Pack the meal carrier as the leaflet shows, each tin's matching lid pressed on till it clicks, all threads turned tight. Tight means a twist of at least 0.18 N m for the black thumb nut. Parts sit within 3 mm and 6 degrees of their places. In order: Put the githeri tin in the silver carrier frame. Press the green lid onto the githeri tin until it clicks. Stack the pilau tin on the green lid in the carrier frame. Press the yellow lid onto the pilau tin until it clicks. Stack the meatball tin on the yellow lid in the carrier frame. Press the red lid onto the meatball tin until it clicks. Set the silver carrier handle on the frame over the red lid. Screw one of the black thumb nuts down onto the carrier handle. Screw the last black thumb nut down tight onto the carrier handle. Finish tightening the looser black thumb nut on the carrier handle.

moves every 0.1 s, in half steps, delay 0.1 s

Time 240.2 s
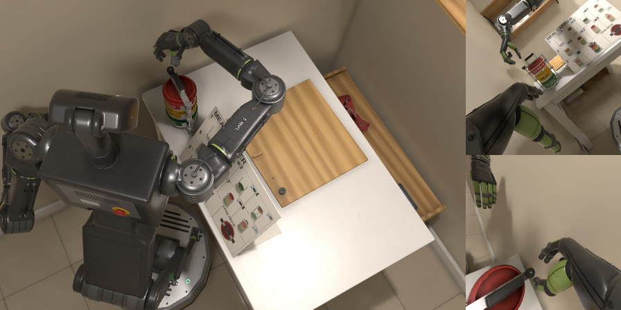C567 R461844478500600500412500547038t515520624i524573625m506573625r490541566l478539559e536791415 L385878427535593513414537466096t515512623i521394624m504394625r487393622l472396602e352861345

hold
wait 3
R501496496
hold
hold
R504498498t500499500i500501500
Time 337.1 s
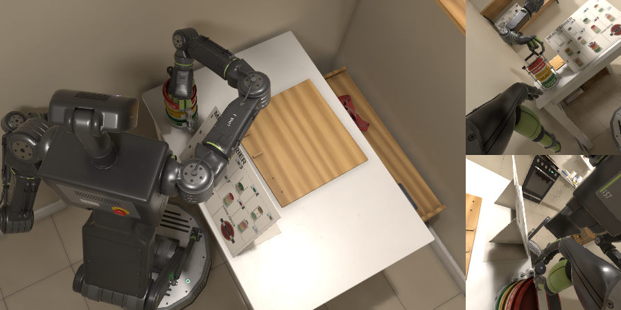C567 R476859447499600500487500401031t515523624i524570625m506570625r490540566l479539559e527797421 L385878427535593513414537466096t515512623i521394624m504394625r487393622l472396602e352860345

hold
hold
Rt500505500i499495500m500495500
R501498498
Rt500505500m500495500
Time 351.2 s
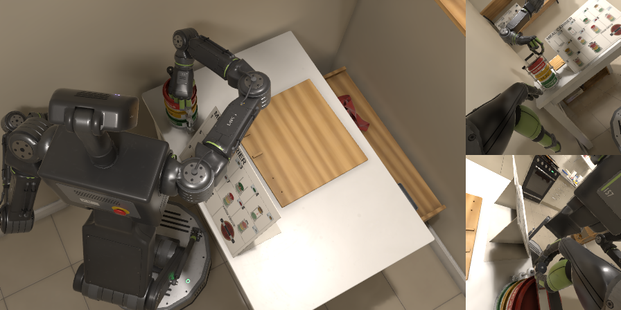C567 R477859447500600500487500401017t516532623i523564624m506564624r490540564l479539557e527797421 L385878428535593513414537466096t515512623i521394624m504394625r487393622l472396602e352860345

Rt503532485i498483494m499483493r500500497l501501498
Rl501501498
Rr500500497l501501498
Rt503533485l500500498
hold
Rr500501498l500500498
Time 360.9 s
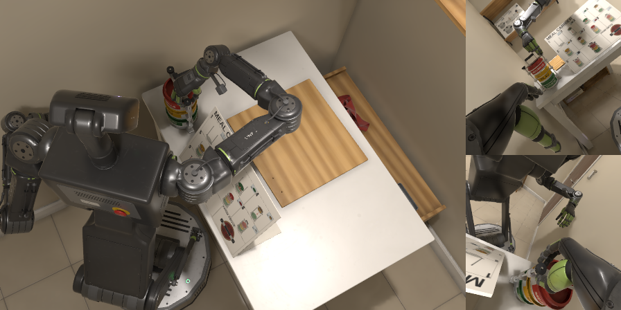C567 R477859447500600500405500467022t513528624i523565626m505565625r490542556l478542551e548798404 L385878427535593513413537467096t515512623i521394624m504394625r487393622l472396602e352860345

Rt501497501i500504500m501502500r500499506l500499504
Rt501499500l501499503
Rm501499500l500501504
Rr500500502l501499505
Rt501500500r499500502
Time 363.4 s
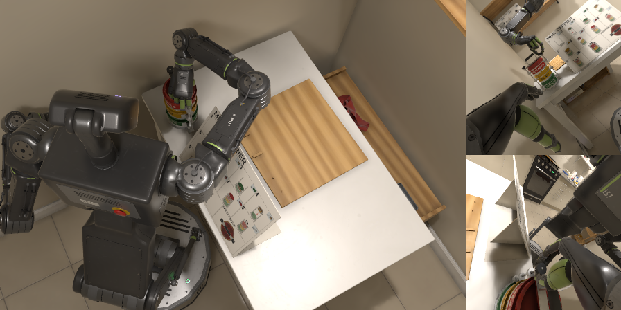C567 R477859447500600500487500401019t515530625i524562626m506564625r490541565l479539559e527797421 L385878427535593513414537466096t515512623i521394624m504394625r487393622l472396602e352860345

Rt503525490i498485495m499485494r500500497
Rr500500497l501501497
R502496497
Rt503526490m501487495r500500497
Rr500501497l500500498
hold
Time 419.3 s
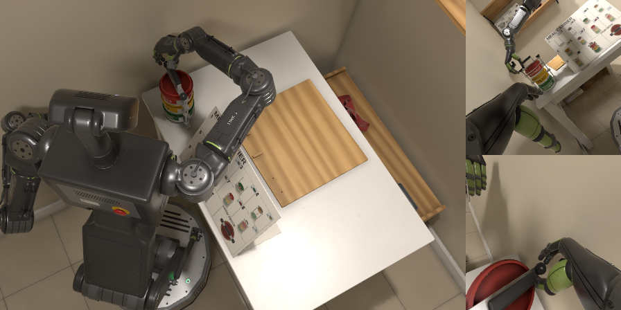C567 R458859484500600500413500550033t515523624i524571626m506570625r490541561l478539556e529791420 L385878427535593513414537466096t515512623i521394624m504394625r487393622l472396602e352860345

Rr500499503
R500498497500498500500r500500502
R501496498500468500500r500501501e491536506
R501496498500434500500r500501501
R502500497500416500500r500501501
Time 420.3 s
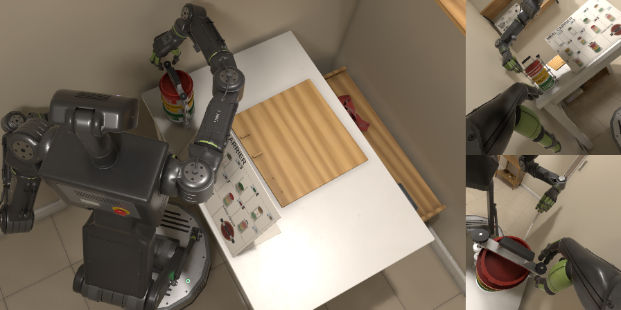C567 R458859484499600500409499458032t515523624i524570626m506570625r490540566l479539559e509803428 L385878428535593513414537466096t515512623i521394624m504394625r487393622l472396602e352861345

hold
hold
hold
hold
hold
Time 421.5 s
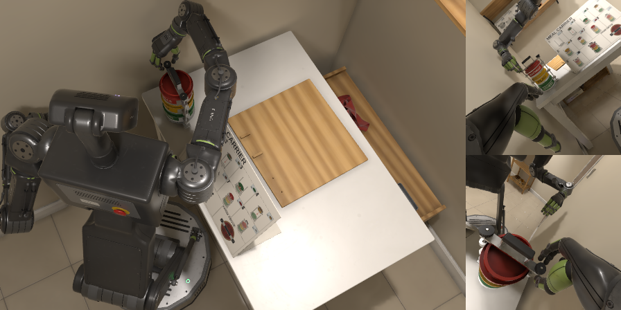C567 R458859484500600500412500453028t515525624i524567626m506568625r490540566l479539559e503803430 L385878427535593513414537466096t515512623i521394624m504394625r487393622l472396602e352860345

R502498497t500503499i499499499m500499499
Rt502514495i498495497m500496496r500500498l500501499
Rt504528488i497489495m500490493r500500497l500500497
Rt505534484i497483493m499484492l501500497
Rt505532485i497483494r500500497l501500497
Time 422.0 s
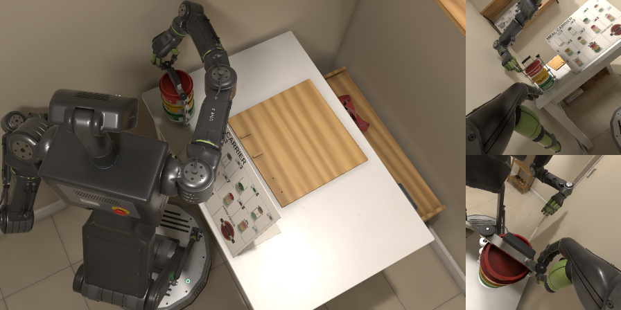C567 R458859484500600500412500453018t514531624i524563625m506564624r490540564l479539558e503803430 L385878428535593513414537466096t515512623i521394624m504394625r487393622l472396602e352860345

Rt505533485i497481493m499483492r500500497l501501497
hold
Rr500500497l500500498
Rm500484493l500500498
Rr500501497l500500498
hold
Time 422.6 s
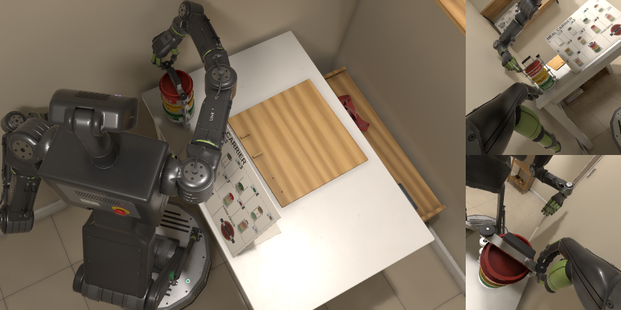C567 R458859484500600500412500453016t514531623i524563625m505563624r491540559l479540554e503803430 L385878428535593513414537466096t515512623i521394624m504394625r487393622l472396602e352860345

hold
Rr499501499l500501499
hold
R501494496
Rr500501499l500501499
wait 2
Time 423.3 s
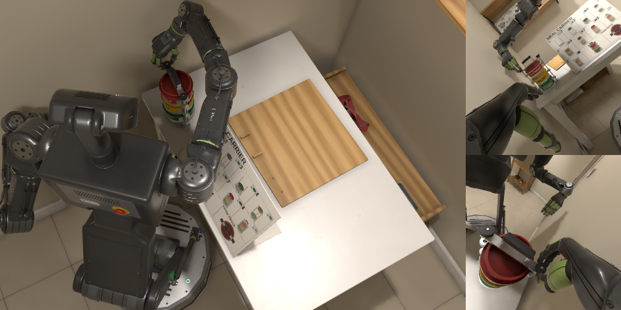C567 R458859484500600500412500453016t514531624i524562625m505563625r490542556l478541551e504803430 L385878428535593513414537466096t515512623i521394624m504394625r487393622l472396602e352860345

R502494497500538500500
R502496497500572500500
R503494495500558503500e576494476
R502494497500526503500
R500494497500506500500
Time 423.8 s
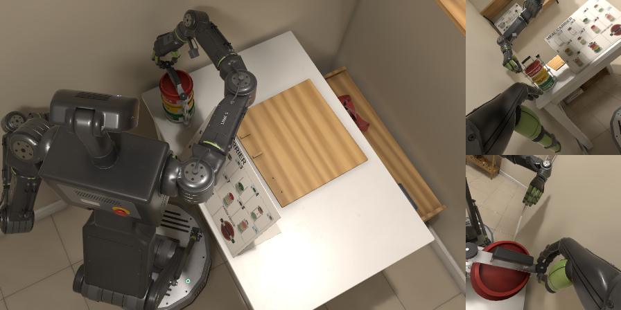C567 R458859483500600500401500487016t511532623i524562625m505563625r490542556l478542551e517803426 L386878427535593513413537466096t515512623i521394624m504394625r487393622l472396602e352860345

Rt509533485
R500494497500502500500
R501496498500528500500
R501496498500560500500
R501494496500552500500
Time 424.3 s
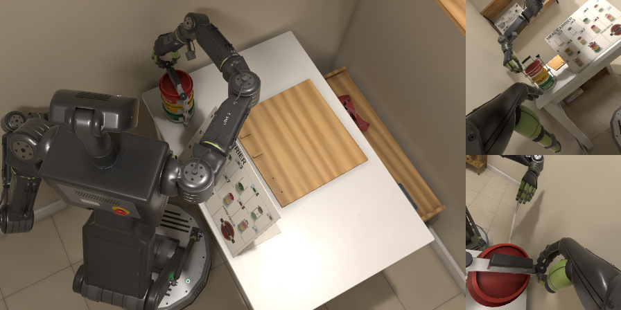C567 R458859484500600500400500503016t513531623i524562625m505562625r490542556l478542551e520802424 L385878428535593513413537467096t515512623i521394624m504394625r487393622l472396602e352861345

R501494496500524500500
Rt509534484
hold
R500494497502502501500
R501496498500528500500e516478492
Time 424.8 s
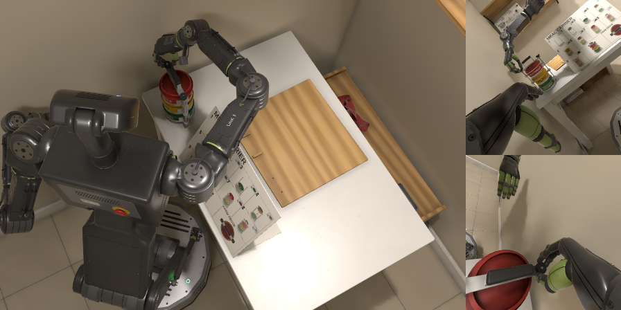C567 R458859484500600500402500520016t513531623i524562625m505563625r490542556l478542551e526800422 L385878428535593513414537466096t515512623i521394624m504394625r487393622l472396602e352861345

R501496498500560500500 Le502496501
R500494497500554500500
hold
Rt509534485i496481493
hold
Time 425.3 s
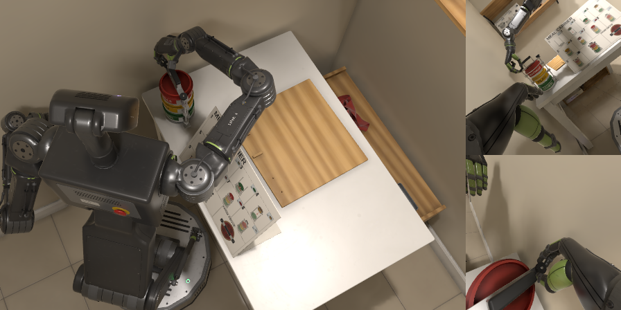C567 R458859484500600500413500549016t513531623i525562625m505562625r490542556l478542551e529792420 L385878427535593513414537466096t515512623i521394624m504394625r487393622l472396602e352860345

hold
hold
hold
R500494500500502500500
hold
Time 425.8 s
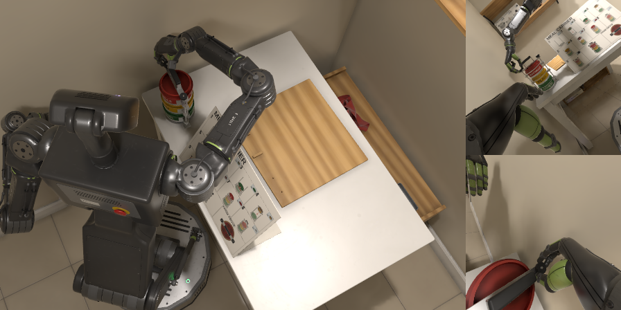C567 R458859484500600500413500549016t514531624i524563625m505562625r490542556l478542551e529792420 L385878428535593513414537466096t515512623i521394624m504394625r487393622l472396602e352860345

hold
Rt507530487i497483493m500487494
Rt503513496i498493498m500495498
Rt500499500i500501500m500501500
Rt500497500i500503500m500503500
R501496498t500496500i500505500m500505500
Rt501494500i500507500m500507500r500500503l500499503
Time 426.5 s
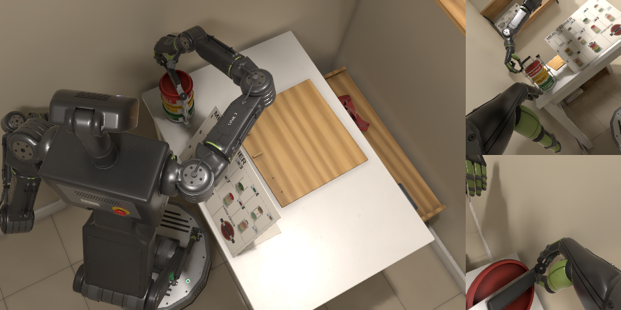C567 R458859484500600500413500550021t514528624i524564625m505564625r490542556l478542551e529792420 L385878427535593513414537466096t515512623i521394624m504394625r487393622l472396602e352860345

Ri499505500m501505500r500499504
Rt501497500r500497504l501498506
Rt501500500r500498505
Rt500501500i500499500r500500504l500500503
Rr500500504l500500502
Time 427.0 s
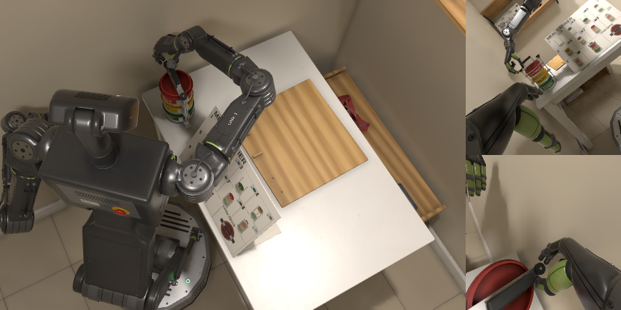C567 R458859484500600500413500550032t515523624i523570625m506570625r490540561l479539556e529792420 L385878427535593513414537466096t515512623i521394624m504394625r487393622l472396602e352860345

Rl500500502
R500498497500498500500r500500502
R501498498500472500500
R502498497500438500500r500500501l500500501
R502500497500418500500
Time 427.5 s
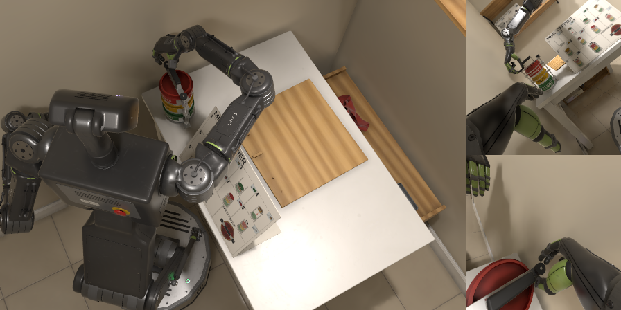C567 R458859484500600500410500543031t515524624i524570625m506570625r490540565l479540559e528794420 L385878427535593513414537467096t515512623i521394624m504394625r487393622l472396602e352860345

R501498498502410501500
R500498497502410501500
R500498497502412501500
R500498497501436498500
R501498496501472498500
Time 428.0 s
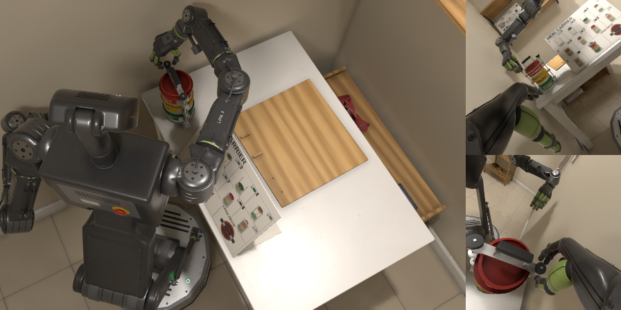C567 R458859484499600500406499465031t515524624i524570625m506570625r490540566l478539560e509804428 L385878428535593513413537466096t515512623i521394624m504394625r487393622l472396602e352860345

R504496498501494498500
hold
hold
hold
R500498497
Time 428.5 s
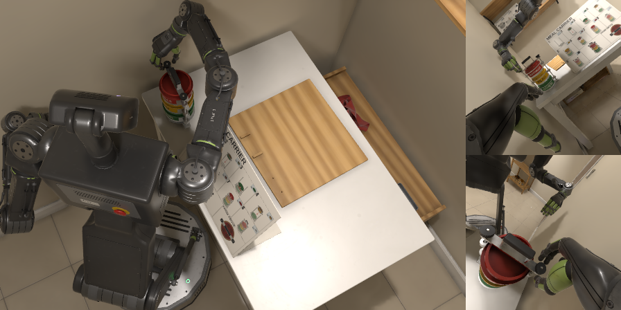C567 R458859484500600500411500454031t515524624i524570625m506570625r490540566l478539560e504803430 L385878427535593513413537466096t515512623i521394624m504394625r487393622l472396602e352860345

Rt500508500i500492500m500493500
R502500497t500511500i500488500m500489500
R502500497t500511500m500489500
Rt500504499i499498499m500500499
R501500498t502519493i498493496m500495496r500500498l501500498
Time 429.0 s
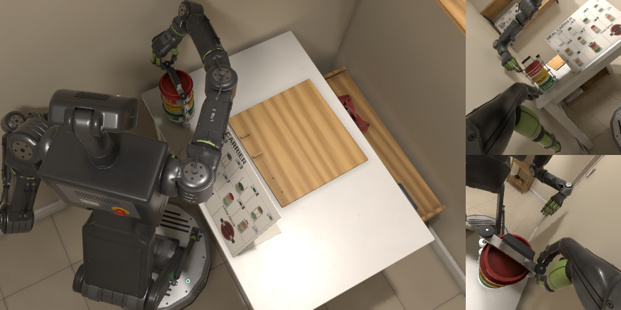C567 R458859484500600500411500454020t515528625i524563626m506563626r490540566l478539560e504803430 L385878427535593513414537466096t515512623i521394624m504394625r487393622l472396602e352860345

Rt504532486i497487494m500489493r500500497
Rt504534484i497483493m500485493l501500497
Rt504534484i497480493m499483493r500500497
Rm499483493r500500497l500500498
Rr500500497l500500498
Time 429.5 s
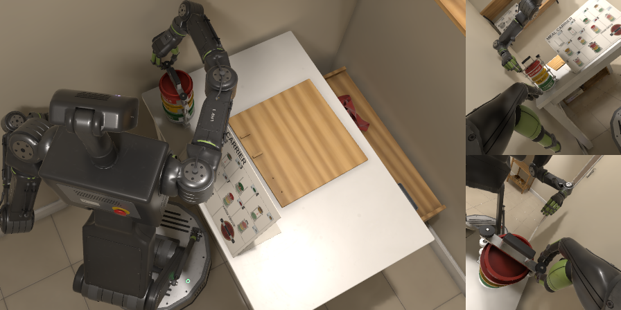C567 R458859484500600500411500454017t516532624i523563625m506564624r490540563l479540557e503804430 L385878428535593513414537467096t515512623i521394624m504394625r487393622l472396602e352860345

Rr500500497l500500498
R500498497500510500500
R500498497500544500500t503534484r500501497l500501498e562498485
R500498497500570500500
R502496497500550503500
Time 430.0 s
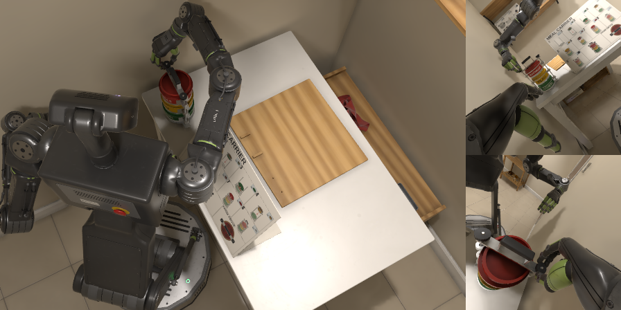C567 R458859484501600500406501466016t514531624i524562625m505563624r490540559l479540554e509803428 L385878428535593513414537467096t515512623i521394624m504394625r487393622l472396602e352860345

R501496498500520503500i497483493r499501499l500501498
hold
Rt510534484m500483492r500501499
R500498500500506500500
R500498500501536498500t511534484r500501499e534486487
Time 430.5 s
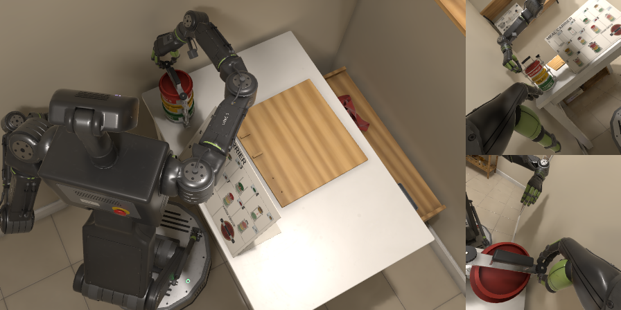C567 R458859483500600500401500489016t510532623i525561625m506564625r490541557l478541551e518803425 L385878427535593513414537466096t515512623i521394624m504394625r487393622l472396602e352860345

R500498500501562498500
R501496498500546500500
R501496498499518502500
hold
Rt512534484i496483493r500501500
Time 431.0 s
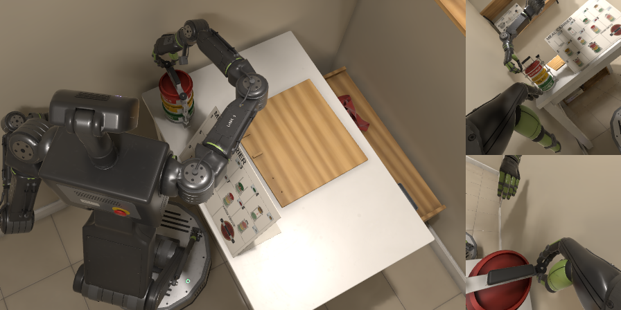C567 R458859483500600500402500520016t511532623i525561625m506564625r490542556l478541551e525801422 L385878427535593513414537466096t515512623i521394624m504394625r487393622l472396602e352860345

R500498497502502501500
R498498499501516498500
R500498500501528498500
R501498498500522500500
hold
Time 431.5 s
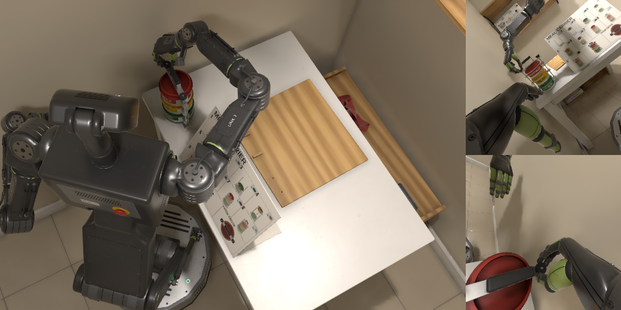C567 R458859484500600500405500530016t513531624i524562625m506563624r490543556l478541551e527799421 L385878427535593513413537467096t515512623i521394624m504394625r487393622l472396602e352860345

hold
hold
hold
R500498497500520500500t511535483e507478497
R500498497500538500500
R500498497500530500500
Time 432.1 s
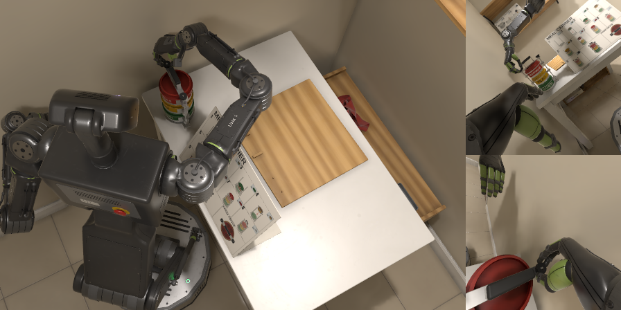C567 R458859484500600500408500538016t514531624i524562625m506563624r490543556l478541551e528797420 L385878428535593513414537466096t515512623i521394624m504394625r487393622l472396602e352860345

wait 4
Rt509527489i497486495m499487494
Rt503510498i499495499m500496499
Rt500499500i500501500m500501500
Rt500497500i500503500m500503500
Rt501496500i500505500m500505500
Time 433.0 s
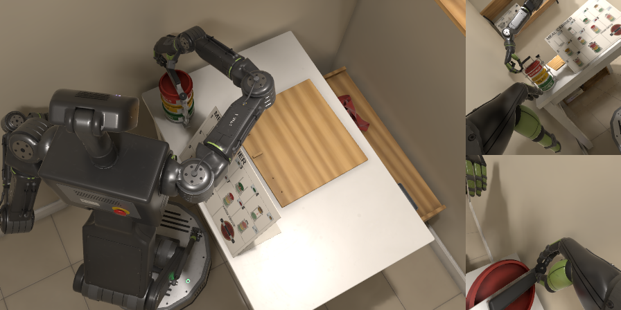C567 R457859484500600500413500550019t513530624i525562625m506564625r490543556l478541551e529794420 L385878427535593513414537467096t515512623i521394624m504394625r487393622l472396602e352860345

R501498498t502493500i499508500m500507500r500499502l500499501
Ri499505500m500505500r500498506l501498505
Rt501497500m500501500r500499505l500499504
Rr500499503l500499503
Rt500501500r500500502l500500502
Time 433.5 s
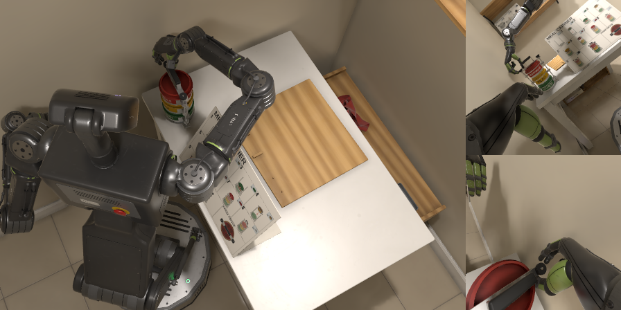C567 R457859484500600500413500550033t515522624i524570625m506571625r490541561l479540555e529794420 L385878427535593513414537466096t515512623i521394624m504394625r487393622l472396602e352860345

Rr500500502
Rr500500502
R501498498500494500500r500500502l500500502
R501498498501464498500r500500502e489542505
R502498497500432500500
R504500498499416502500r500499501l501500501
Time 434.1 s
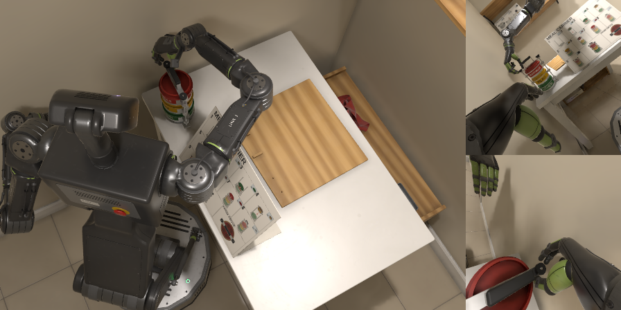C567 R458859484501600500406501534031t515523624i524570625m506570625r490541565l478539558e528797420 L385878427535593513414537466096t515512623i521394624m504394625r487393622l472396602e352860345

R500496500502410501500r500499501
R498498499502408501500l501500501
R500498497502412501500
R501498496502442501500
R502498497501478498500
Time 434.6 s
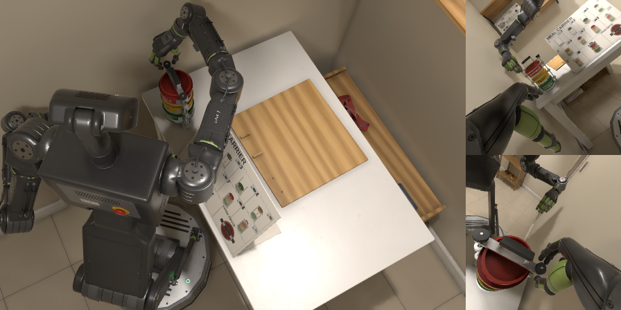C567 R457859484499600500410499457031t515523624i524570625m506570625r490540566l479539559e507805429 L385878428535593513414537466096t515512623i521394624m504394625r487393622l472396602e352860345

R504498498
hold
hold
hold
R501498498
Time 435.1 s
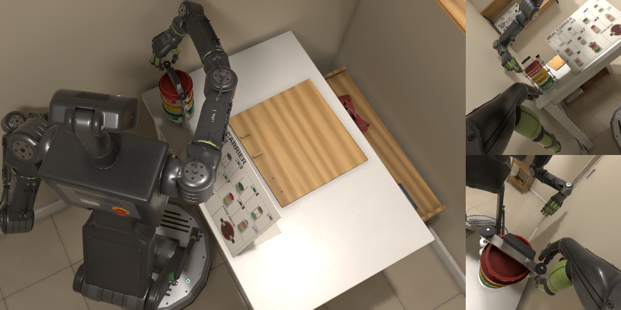C567 R458859484500600500411500453031t515523624i524570625m506570625r490540566l479539559e503805430 L385878427535593513414537466096t515512623i521394624m504394625r487393622l472396602e352860345

R501500498
hold
hold
hold
Rt500510500i500490500m500490500
R502496497t500511500i500489500m500489500
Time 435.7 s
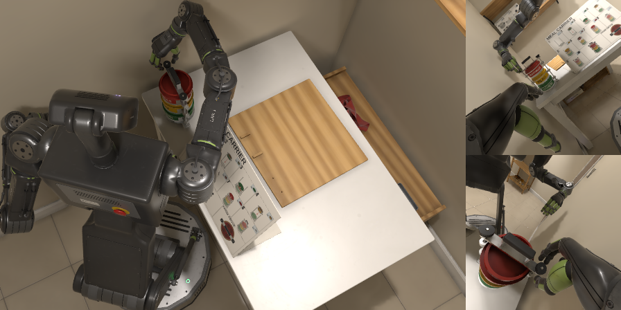C567 R458859484500600500411500454031t515524624i524570625m506570625r490540566l479539559e503805430 L385878427535593513414537466096t515512623i521394624m504394625r487393622l472396602e352860345

Rt500511500i500489500m500489500
Rt501507498i499498499m500498499
Rt503522492i498492496m500492495r500500497l500500498
Rt504534484i497486493m499486491
Rt504533484i498484493m499484491l500500497
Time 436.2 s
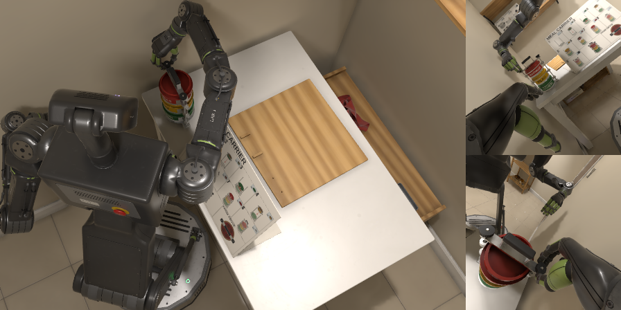C567 R458859484500600500411500454018t515531624i524563625m506564625r490540564l479539558e503805430 L385878428535593513414537466096t515512623i521394624m504394625r487393622l472396602e352860345

Rt505534484i497480493m499481491r500500497
Rl501501498
Rm500482492r500500497l501501498
Rt505535484r500500497l501501498
hold
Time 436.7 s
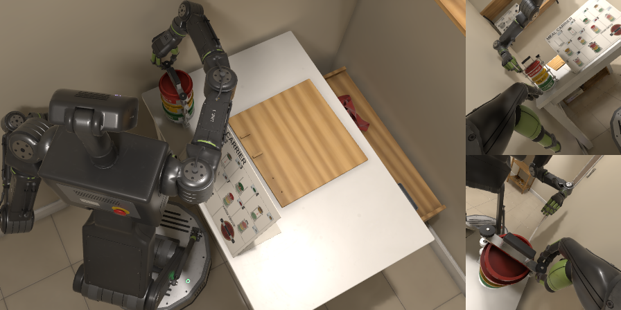C567 R458859484500600500411500454016t514531624i524562625m505563625r490540560l479540555e503805430 L385878427535593513414537467096t515512623i521394624m504394625r487393622l472396602e352860345

Rr500501497l500500498
hold
Rl499500498
hold
Rr499501499l500501499
R502496497
hold
R502494497r500501499l500501499
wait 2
R502496497500536500500e555496485
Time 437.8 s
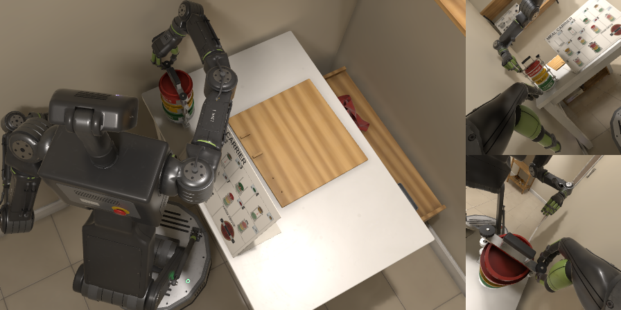C567 R458859484500600500411500454016t514531624i524562625m506563625r490542556l478542551e503805430 L385878428535593513414537466096t515512623i521394624m504394625r487393622l472396602e352860345

R502496497500572500500
R503494495499560502500
R502494497500526503500
Rt511534484i497484493m499480490
hold
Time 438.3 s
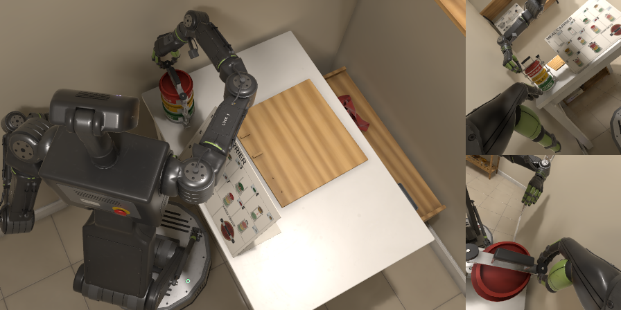C567 R458859483500600500401500488016t509532623i524561625m506564625r490543556l478542551e517805425 L386878427535593513414537466096t515512623i521394624m504394625r487393622l472396602e352860345

R498494499500502500500t512534485m499481491
R498494499500514500500
R498494499500526500500t512535484e524492490
R500494497500524500500
hold
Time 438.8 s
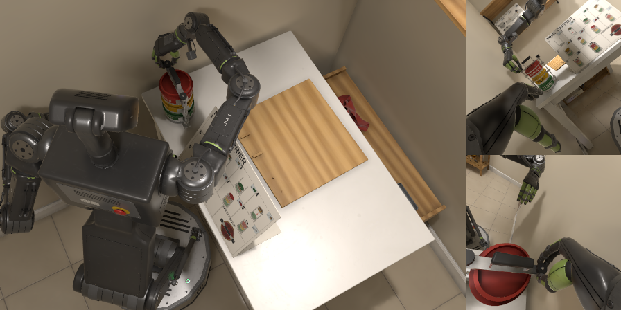C567 R458859484500600500400500497016t511531624i523561625m505563625r490543556l478542551e520804424 L385878428535593513414537466096t515512623i521394624m504394625r487393622l472396602e352860345

hold
R500496497500528500500
R500496497500552500500
R500494497502540501500e528480488
hold
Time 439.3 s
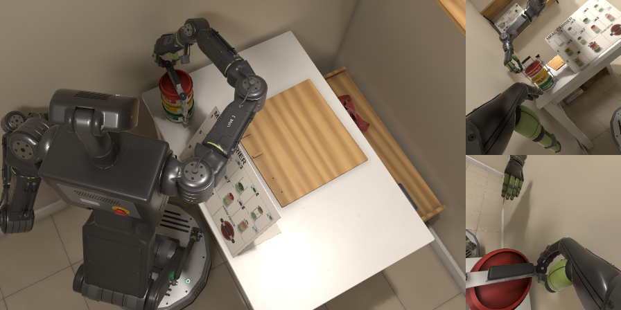C567 R458859484500600499402500520016t512531624i523561625m505563625r490543556l478542551e526803422 L385878428535593513413537467096t515512623i521394624m504394625r487393622l472396602e352860345

hold
Rt512535483
R500496497500506500500
R500496497500530500500
R500496497498550499500
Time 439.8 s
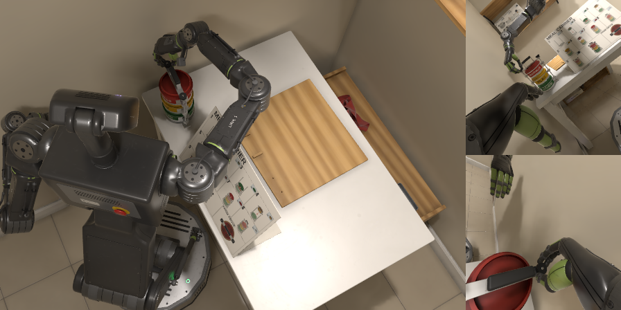C567 R458859484499600500404499528016t513531624i523561625m505563625r490543556l478542551e527801421 L385878428535593513414537466096t515512623i521394624m504394625r487393622l472396602e352860345

R500496497500538500500
hold
Rt509536483i497481493
hold
Rt506528489i498486495m500486494
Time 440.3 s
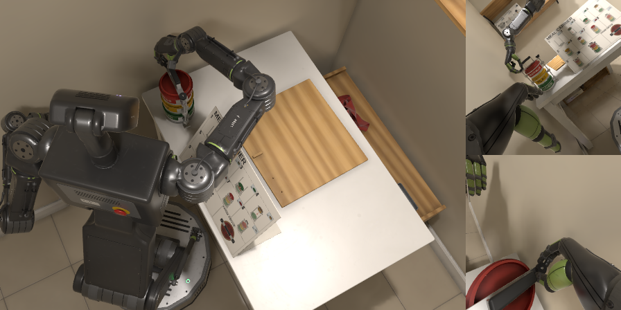C567 R458859484500600500413500550016t515531624i523562625m505562625r490543556l478542551e530797419 L385878428535593513414537466096t515512623i521394624m504394625r487393622l472396602e352860345

Rt502510497i500495498m500495498
Rt500499500i500501500m500501500
Rt500497500i500503500m500503500
Rt501496500i500505500m500505500
Rt501493500i500508500m501508500r500500503l500498503
Ri500505500m501505500r500499504l501497505
Rt500497500m501502500r500498507l501497505
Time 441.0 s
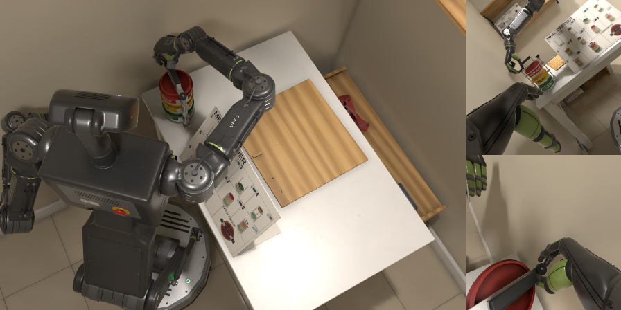C567 R457859484499600500413499550027t515525624i524568625m505568625r490543556l478542551e530797419 L385878427535593513414537466096t515512623i521394624m504394625r487393622l472396602e352860345

Rt500501500m501499500r500499504l501499505
Rr500500504
Rr500500502l500500503
Rr500500502
R501496498500494500500r500500502
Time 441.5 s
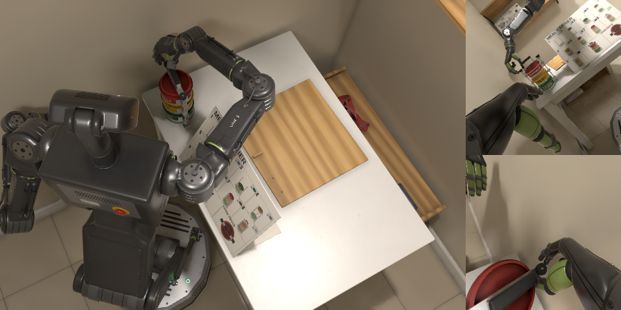C567 R458859484500600500413500550031t515524624i524570625m506570625r490541564l479539558e530797419 L385878428535593513414537466096t515512623i521394624m504394625r487393622l472396602e352860345

R501496498501466498500r500500502e485536507
R502498497500434500500r500499501
R504500498500416500500r500499501
R501498498502410501500
R500498497502408501500
